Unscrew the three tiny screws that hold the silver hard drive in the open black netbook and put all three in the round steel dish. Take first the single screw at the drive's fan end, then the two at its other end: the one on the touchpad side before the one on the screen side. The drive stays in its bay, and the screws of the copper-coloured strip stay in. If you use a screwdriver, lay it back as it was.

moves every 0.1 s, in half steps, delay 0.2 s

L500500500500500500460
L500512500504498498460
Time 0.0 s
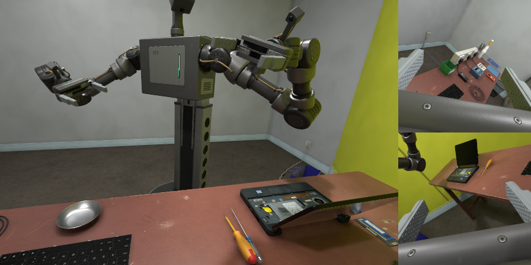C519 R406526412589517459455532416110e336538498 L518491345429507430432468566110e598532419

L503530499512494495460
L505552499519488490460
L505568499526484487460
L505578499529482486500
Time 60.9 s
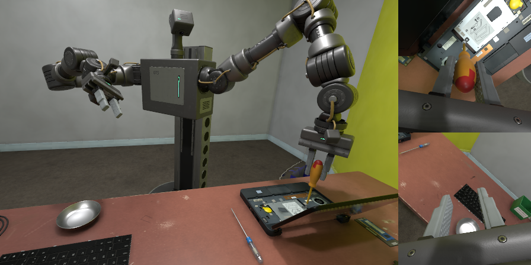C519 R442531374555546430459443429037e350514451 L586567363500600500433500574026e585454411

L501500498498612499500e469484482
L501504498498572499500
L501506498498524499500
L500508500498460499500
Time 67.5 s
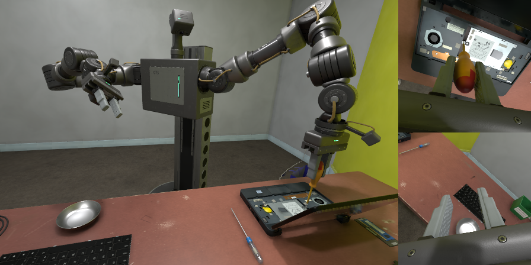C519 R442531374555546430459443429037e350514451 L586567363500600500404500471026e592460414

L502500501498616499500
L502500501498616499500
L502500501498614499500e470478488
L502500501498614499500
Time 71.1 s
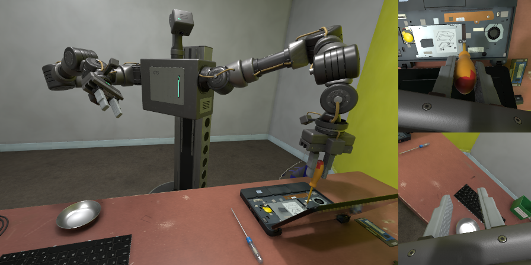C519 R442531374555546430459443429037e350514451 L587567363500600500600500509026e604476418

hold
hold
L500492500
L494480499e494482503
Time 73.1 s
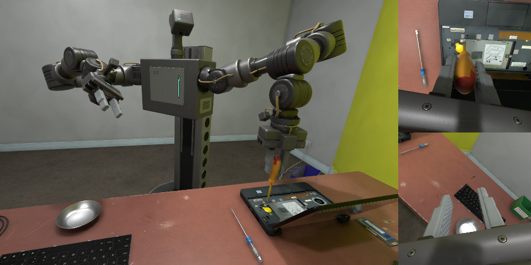C519 R442531374555546430459443429037e350514451 L557566364500600500600500508026e596475406

L499498502
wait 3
L500506500
L501512503
L501510503
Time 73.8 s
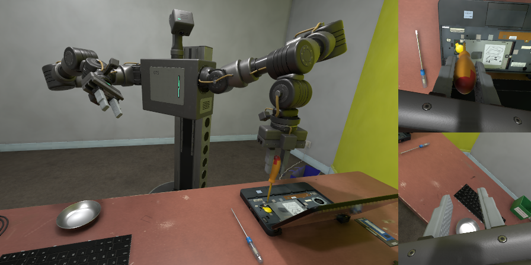C519 R442531374555546430459443429037e350514451 L557566364500600500600500508026e596475406

L500504500
hold
hold
hold
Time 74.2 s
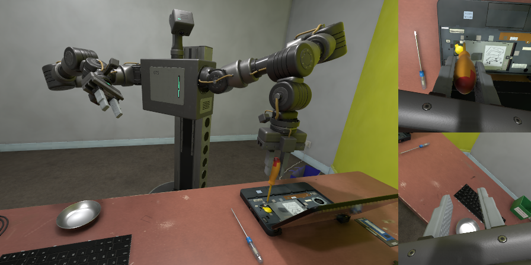C519 R442531374555546430459443429037e350514451 L558568364499600500600501508026e596476406

hold
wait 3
L497500501500506500500
L498500499500542500500
L498500499500584500500
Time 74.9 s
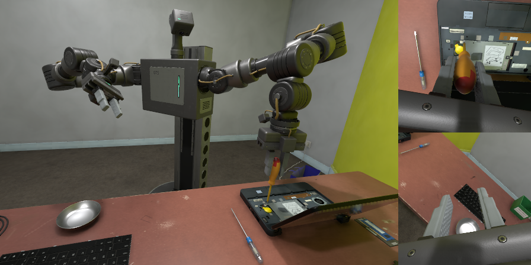C519 R442531374555546430459443429037e350514451 L557568364500600500600500508026e596476406

L498500499500606500500
L500500500500610500500
L500500500500610500500
L500500500500612500500e491484500
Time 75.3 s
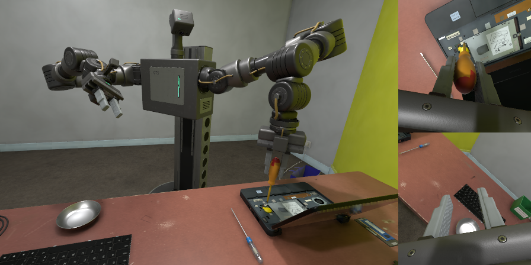C519 R442531374555546430459443429037e350514451 L557568364500600500588500453026e595475406

L498500499500612500500
L498500499500612500500
L498500499500612500500
L498500499500612500500
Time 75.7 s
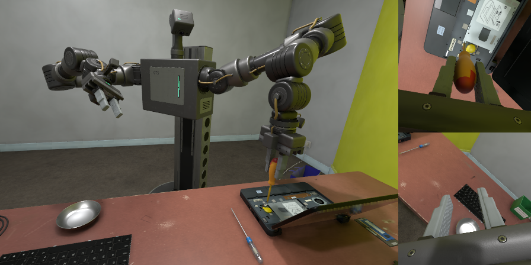C519 R442531374555546430459443429037e350514451 L557568364500600500531500405026e594472405

L498500499499612502500
L498500499499612502500e490482501
L498500499499612502500
L498500499498612499500
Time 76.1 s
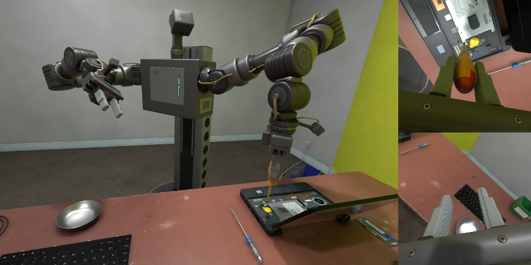C519 R442531374555546430459443429037e350514451 L557568364500600501456501410026e592469405

L497500501497612501500
L499500502499612502500
L499500502499612502500
L500500500500612500500
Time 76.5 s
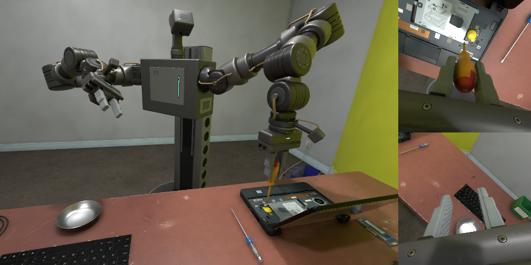C519 R442531374555546430459443429037e350514451 L557568364500600500406501467026e590466405

L497500501500612500500
L500500500500612500500
L500500500499612502500
L500500500499612502500
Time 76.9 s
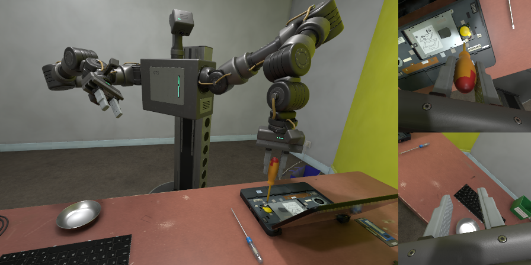C519 R442531374555546430459443429037e350514451 L557568364501600500410501543026e588464405

L500500500500612500500e487484499
L500500500500612500500
L502500501500610500500
L502500501500612500500
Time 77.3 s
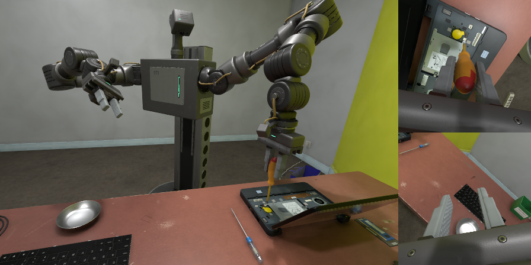C519 R442531374555546430459443429037e350514451 L557568364500600500465500594026e586461405

L502500501500612500500
L501500498500604500500
L501500498500568500500
hold
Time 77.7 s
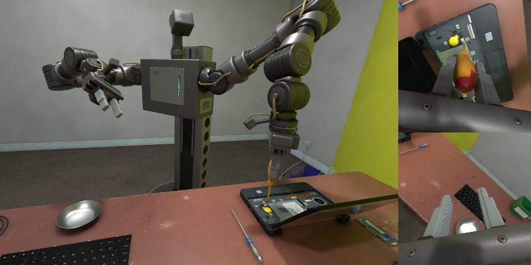C519 R442531374555546430459443429037e350514451 L557568364500600500540500591026e584459405

L500500500
hold
hold
hold
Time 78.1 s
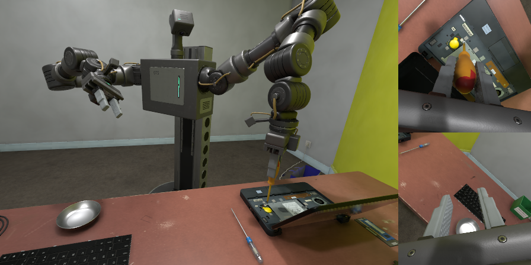C519 R442531374555546430459443429037e350514451 L557568364500600501558500581026e583458405

hold
L500504500
L500508500498494499500
L500508500498456499500
L500508500499412502500
L500508500499388502500
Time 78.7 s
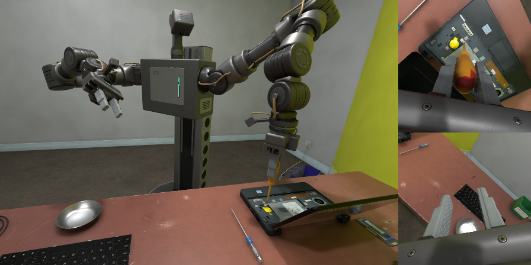C519 R442531374555546430459443429037e350514451 L557568364500600500557500582026e583458405

L498508499499380502500e508514498
L498508499500380500500
L498508499502380501500
L500508500502380501500
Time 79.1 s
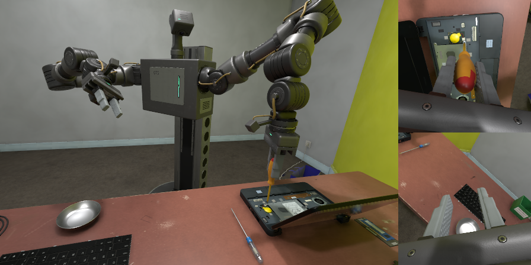C519 R442531374555546430459443429037e350514451 L557568364500600499493501600026e585460405

L500508500499380502500
L500508500500378500500
L500508500502380501500
L500508500502380501500
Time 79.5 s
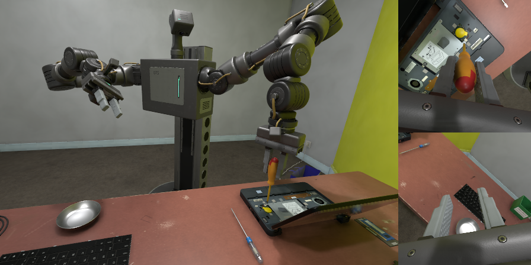C519 R442531374555546430459443429037e350514451 L557568364500600500422501563026e587462405

L500508500501380503500
L500508500501380503500
L500508500502380501500e509518496
L499508502502380501500e508514498
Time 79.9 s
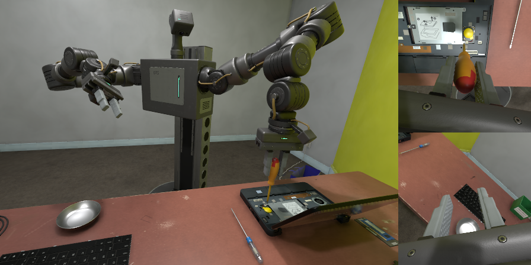C519 R442531374555546430459443429037e350514451 L557568364501600500401501486026e590466405

L499508502499380502500e511516501
L499508502499380502500
L500508500501380503500
L500508500501380503500
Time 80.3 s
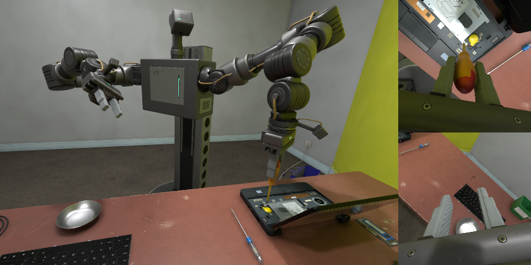C519 R442531374555546430459443429037e350514451 L557568364501600500443500418026e591468405

L500508500501380503500
L500508500499380502500
L502508501500378500500
L502508501500380500500
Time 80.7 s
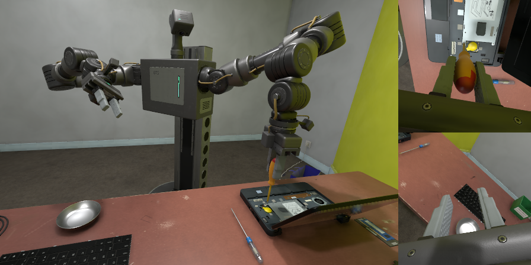C519 R442531374555546430459443429037e350514451 L557568364500600500521500402026e593471405

L502508501500378500500
L499508502499378502500
L499508502500386500500
L499508502502426501500e504506500
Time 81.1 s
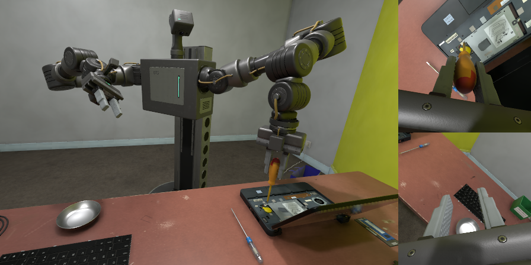C519 R442531374555546430459443429037e350514451 L557568364500600500586500449026e595474405

L501508503502468501500
hold
hold
hold
